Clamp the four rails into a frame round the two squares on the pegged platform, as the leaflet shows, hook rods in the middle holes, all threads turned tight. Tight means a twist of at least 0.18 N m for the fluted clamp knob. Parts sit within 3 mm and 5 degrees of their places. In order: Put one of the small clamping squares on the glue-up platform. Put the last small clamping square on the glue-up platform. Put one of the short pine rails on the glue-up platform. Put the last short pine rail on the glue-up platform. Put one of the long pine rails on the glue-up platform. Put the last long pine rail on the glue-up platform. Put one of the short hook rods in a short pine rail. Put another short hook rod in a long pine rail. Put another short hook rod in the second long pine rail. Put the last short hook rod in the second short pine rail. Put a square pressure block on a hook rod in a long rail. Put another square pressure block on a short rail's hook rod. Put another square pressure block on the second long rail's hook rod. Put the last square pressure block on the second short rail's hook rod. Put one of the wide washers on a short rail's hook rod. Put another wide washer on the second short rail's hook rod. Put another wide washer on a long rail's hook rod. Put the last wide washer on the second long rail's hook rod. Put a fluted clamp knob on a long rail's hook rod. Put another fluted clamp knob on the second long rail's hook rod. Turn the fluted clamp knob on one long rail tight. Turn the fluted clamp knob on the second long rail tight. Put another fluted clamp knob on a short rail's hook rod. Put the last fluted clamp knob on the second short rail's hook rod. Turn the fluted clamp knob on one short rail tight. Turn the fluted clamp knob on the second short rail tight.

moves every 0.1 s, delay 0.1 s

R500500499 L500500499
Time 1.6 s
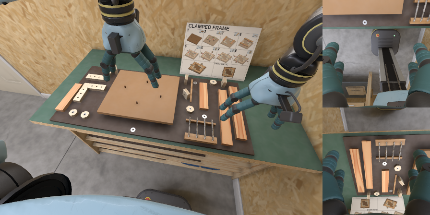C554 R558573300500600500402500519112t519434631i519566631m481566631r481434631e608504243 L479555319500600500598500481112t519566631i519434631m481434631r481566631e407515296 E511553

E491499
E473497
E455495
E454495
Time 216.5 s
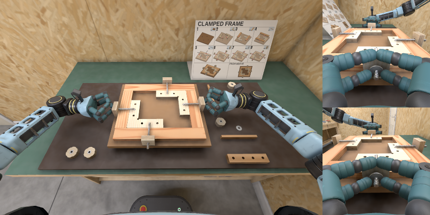C552 R543603341400500498498500600000t519494608i519507608m481514609r481485609e607583268 L450603333600500501501500400000t519506608i519493608m481486609r481515610e386582259 E500552

Rt500495501i500504500m500500499r500500499 Lt500505501i500495500m500500499r500500499
Rt500487501i500513501m500506500r500494500 Lt500513501i500487501m500494500r500506500
Rt500483501i500517501m500510500r500490500 Lt500515501i500484501m500491500r500509500
Lt500513500i500487500m500491500r500509500
Li500492500
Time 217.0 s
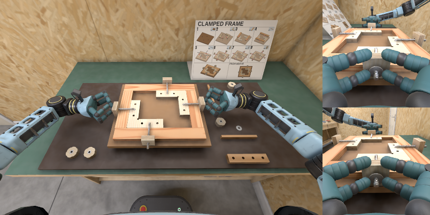C552 R543603341400500498498500600017t519483610i519516609m481518609r481481609e607583268 L450603333600500501501500400017t519517609i519484609m481482609r481518609e386582259 E500552

hold
hold
R501499498
R503499498 L498499499
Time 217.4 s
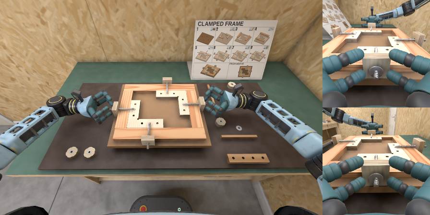C552 R543603341400500498498500600032t519476610i519524610m481524610r481476610e607583268 L450603333600500501501500400032t519524609i519476609m481476609r481524609e386582259 E500552

R507499499e497504499 L494499499e502503499
R512498499e496506499 L489498499e502504499
R515496500502500500500t500506499i500496499m500496499r500504499e497506498 L486497498500500501500e501503498
R514492503505501497500e499503499 L487493496503501503500e498498496
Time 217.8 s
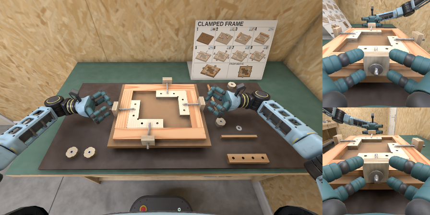C552 R545603341400500498498500600032t519476610i519524610m481524610r481476610e606584268 L448603333600500501501500400032t519524609i519476609m481476609r481524609e386583259 E500552

R509488507509502493500i500495500m500495500r500505500e501499500 L491489491506502506500t500495500i500505500m500505500r500495500e494495493
R500484515517504486500t500505500i500495500m500495500r500505500 L498485485513504512500e490491488
R494483522524505480500t500505500i500495500m500495500r500505500 L505484478518506518500t500495500i500505500m500505500r500495500e485484485
R489484528531504474500t500505500i500495500m500495500r500505500 L510485471524510524500t500495500i500505500m500505500r500495500
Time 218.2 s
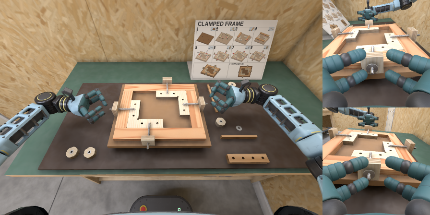C552 R548599345401511502501486599020t519483609i519519609m481519609r481481609e607583267 L445599330599510499498510401024t519520609i519480609m481480609r481521609e384582256 E500552

R487487531534503470500t500505500i500495500m500495500r500505500 L513487466528513527500t500495500i500505500m500505500r500495500
R485490533535501467500t500505500i500495500m500495500r500505500 L515491464529517529500t500495500i500505500m500505500r500495500
R485493533534498465500t500505500i500495500m500495500r500505500 L516494463529519529500t500495500i500505500m500505500r500495500
R485495534532495464500t500505500i500495500m500495500r500505500 L516497463527522529500t500495500i500505500m500505500r500495500
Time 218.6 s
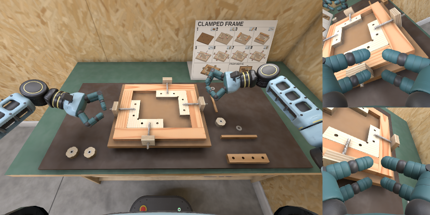C552 R544596355409538514493453588009t519489609i519514609m481514609r481486609e608578272 L449596320592539493479534408014t519515609i519484609m481484609r481516609e377571250 E500552

R484498534530492463500t500505500i500495500m500495500r500505500 L516500463525525528500t500495500i500505500m500505500r500495500
R484501534528490461500t500504500i500495500m500495500r500505500 L516503463523528528500t500495500i500505500m500505500r500495500
R484504534526488460500i500495500m500495500r500505500 L516506464521530527500t500495500i500505500m500505500r500495500
R484507534523486459500t500501500i500499500m500499500r500501500 L517509464518531527500t500495500i500505500m500505500r500495500
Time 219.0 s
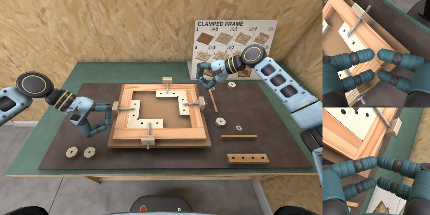C552 R538596369434570528455434560000t519495609i519508609m481508609r481492609e602572282 L455597306565575487436545438002t519508609i519491609m481490609r481510609e375565250 E500552

R483510534520484458500t500502499i500497498m500498499r500502499 L517511464515532526500t500498500i500503500m500503500r500497500e517516533
R483513534516482457500t500503498m500498498r500502498 L517514464513534526500t500498498i500503498m500503498r500497498e523519540
R483515533513481457500 L516516465510534526500t500498498i500503497m500503498r500497498e529520544
R485515531510482460500 L515516468507532523500e532517544
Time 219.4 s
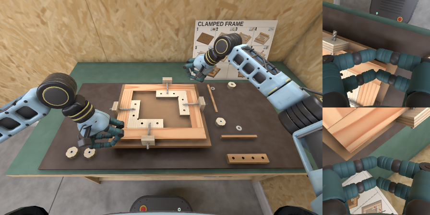C552 R533601382467587536417455532000t519495609i519508609m481507609r481493609e590565294 L460602293531594483406527478000t519506609i519493609m481493609r481507609e380570260 E500552

R487514526507485465500t500502499 L513514473505527520500i500503498e529509539
R491511518504489474500 L509511480503520514500e523502529
R494507510503493483500t500501499 L506507487501512509500e515498519
R497503504502496491500i500498498 L503503493500506504500
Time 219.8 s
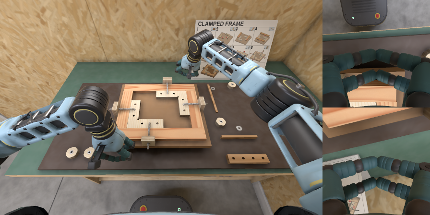C552 R529606391495592540402489514000t519495609i519508609m481507609r481493609e571559301 L464607284503599484401505509000t519506609i519493609m481494609r481506609e390574273 E500552

hold
L501500498t500499499i500502498
L501500499500500500500
Lm500502498
Rt500501499 Lr500498498
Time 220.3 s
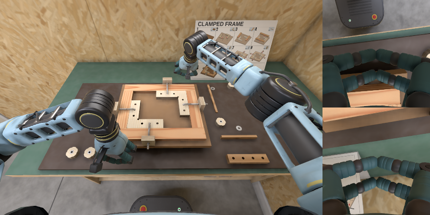C552 R528607392499591541401494511000t519495609i519508609m481507609r481493609e567558302 L464608283500599484401502513000t519506609i519493609m481494609r481506609e392574276 E500552

Li500502499
R501501499 L500500499
R501502499 L500502499m500501499e498495501
R501505499 L500505500r500499499e497494501
R500507499i500499499 L499508501e497494500
R500512499 L499512501499500500500e497497498
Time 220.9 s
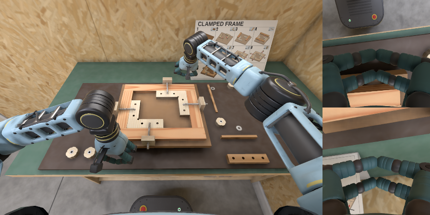C552 R529607392499591541401494511000t519495609i519508609m481506609r481493609e567558302 L464609283500599484401502513000t519506609i519493609m481493609r481506608e392572276 E500552

R500516498t500500499 L499517501e498502496
R500519497 L500519501500500500500t500500499
R500519496500501500500 L500519501i500501499
R501515495 L501515503
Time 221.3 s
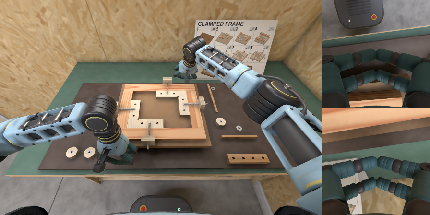C552 R529613392499591541401494511000t519495609i519508609m481506609r481493609e566560302 L464614284500598482401502512000t519506609i519493609m481493609r481507609e391572275 E500552

R501509493 L500509505m500502499r500498499
R505504489499502501500t500501500i500498499 L496504509500503500500
R511501484498505502500 L490501513500506499500t500499500i500502499
R522501475496512505500e532502493 L480500522500513498500
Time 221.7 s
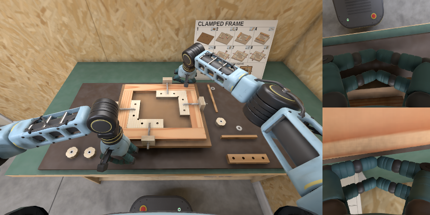C552 R529617391499591541401494512000t519494608i519508609m481506609r481493609e568563301 L463618286500598483401502513000t519506608i519493609m481493609r481507609e391574274 E500552

R534502466493520508500t500501499 L468500534501521496500
R541509452489528510500 L458502552501529495500m500503498r500502501
R545514440486533511500t500499501i500496497m500497498r500503498 L455503564502534494500m500503498
R540514429484536510500 L461503572505538495500r500503502
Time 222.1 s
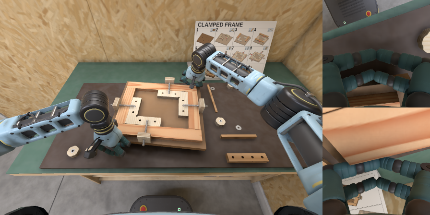C552 R539615382500594535407487533000t519498606i519509609m481506609r481493609e581564299 L454619296500599484406506535000t519506609i519493609m481492610r481503605e386569271 E500552

R533514420483537509500i500495498 L468504578509540496500
R521513415482538507500i500495498m500497498r500503498e543507466 L478504582512541498500m500502498
R511512412481539504500t500500503i500494498e536505468 L488503584515542500500
R500511411481539502500e528503472 L499502583517542503500r500500502
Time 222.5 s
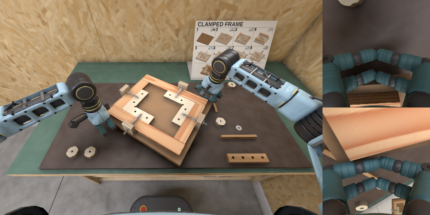C552 R553617357499599516433488573000t519498604i519509608m481506608r481494608e600566287 L439619320501600495430504572000t519506609i519493609m481493609r481506605e384566270 E500552

R491510411481539499500 L509501582518542505500t500498499m500502499r500499502
R481509415483538497500 L518501579517542507500
R474507419485537496500 L527500576517541509500
R469507427489534495500 L533499567516537510500t500499499
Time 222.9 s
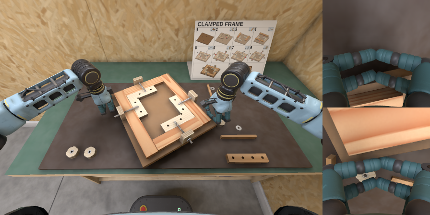C552 R554618327499600494475505597000t519499604i519509609m481506608r481494608e609566277 L437620349501599515471485595000t519506609i519493609m481493609r481506605e392567280 E500552

R467506437492530495500 L535499556514533510500
R470506453495522495500 L531499540511525509500
R476506468497514496500 L524499525507517507500r500499502
R483506481498507496500 L516500512505509504500
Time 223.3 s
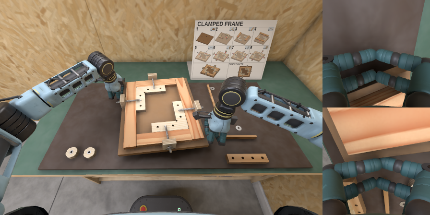C552 R546618306498599485513515598000t519500603i519510609m481506608r481494608e611568273 L445619371500595531511469595000t519506608i519493609m481493609r481506605e403567289 E500552

L510500504
R494506494 L505501500
R497506495499499498500 L501501499501502501500
R500506495 L498501498m500502498r500501502
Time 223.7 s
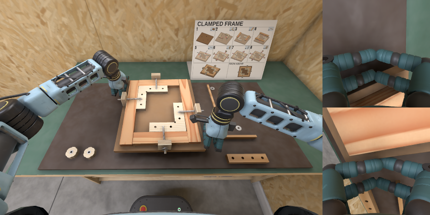C552 R544618302498599484521516597000t519501602i519511610m481506608r481494608e611569273 L448619374500594534518466592000t519506608i519493609m481493609r481505605e406567291 E500552

R501506495 L497501499i500501499
R501505496 L497500499
L498500499
hold
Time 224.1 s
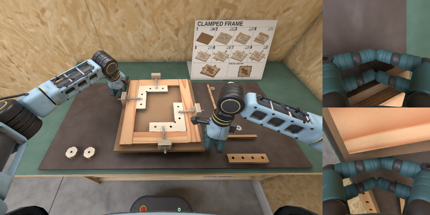C552 R545619301499599484520516597000t519499606i519509611m481506608r481494608e612569272 L447619374500594535520466592000t519506608i519493609m481493609r481506607e405567291 E500552

hold
R499501499
hold
R499500499t500499502i500495496m500498499r500502499 L500498499
R499497500i500496496m500499499r500501499 L500496499
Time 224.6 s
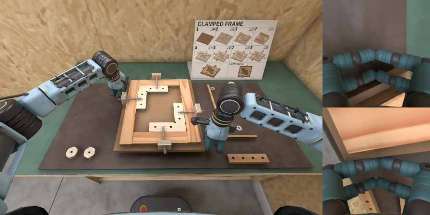C552 R545619301500599483520516597000t519498606i519509611m481506608r481494608e612569272 L447619374500594535520466592000t519506608i519493609m481493609r481506608e405567290 E500552

R500491500500499500500t500498502 L499489499500499500500
R501482501501498500500 L498482499500497499500
R505474503501493501500 L494476498499492497500t500502500i500499499m500499499r500502500e497488502
R511469507502486502500t500499501 L490474496498485495500t500511502i500490501m500491501r500510502
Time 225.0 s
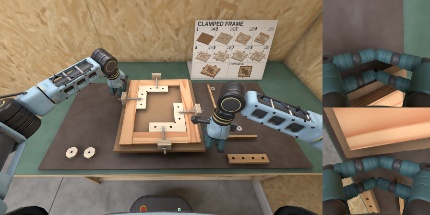C552 R545616301500599483519516597000t519497607i519509611m481507609r481493609e612568272 L447616374499594535518466592000t519506608i519493609m481493609r481506608e405566290 E500552

R518468513502476503500i500497497 L483477495498476492500t500517501i500483501m500483501r500517502
R526469518503467504500 L478482493497467489500t500517501i500483501m500483501r500517502
R530471521503461505500 L473487492497461487500r500512500
R533472523504458505500 L472490492496458486500i500495500
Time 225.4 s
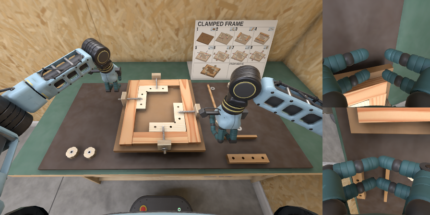C552 R551605305500599486493514599000t519497607i519509611m481507609r481493609e614563271 L442608373499595532491468594025t519521610i519480610m481480610r481519610e402562290 E500552

R534473524504456504500 L471492492496456487500m500498500
R534473524504455504500 L471492492496456487500
R534474525504455503500 L471492492496456488500t500499500m500501500r500499500
R534474524505455503500r500502499e504488496 L470491491496456488500
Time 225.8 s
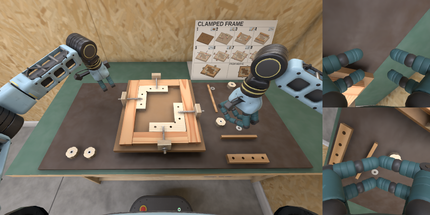C552 R561597313500600490449508586000t519497607i519509611m481507609r481493609e617559268 L433605371499596528445476580035t519526610i519475610m481475610r481525609e398562287 E500552

R534474524505455502500t500499501m500498499e503488498 L470492491496455489500
R534474524505455501500 L470491491496455489500
R532475522504458501500 L471491492496455490500
R528478520504463500500 L471491492496455490500e494495496
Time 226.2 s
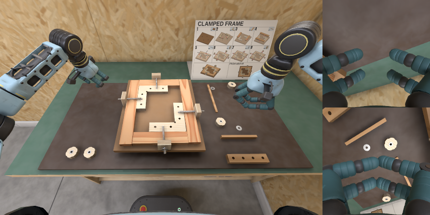C552 R575586323499600496409501540000t519496607i519509611m481506609r481493609e618554267 L421602367499597523406492533034t519525610i519475610m481475610r481524609e395562284 E500552

R521483515503471500500 L471492492496455491500
R514489510503480499500 L471491491496455492500
R508494505502489499500 L471491491496455493500
R503497502501495499500 L471491491496455493500
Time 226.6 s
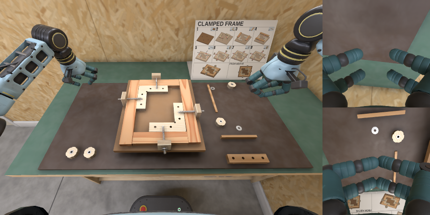C552 R583580330499600499400499503000t519496607i519509610m481506609r481493609e618553268 L411599364500598518402504478034t519525610i519475610m481475610r481524609e392561282 E500552

L471491492497455493500
L470492492497454494500
L471492491496454494500
L471492491496454495500
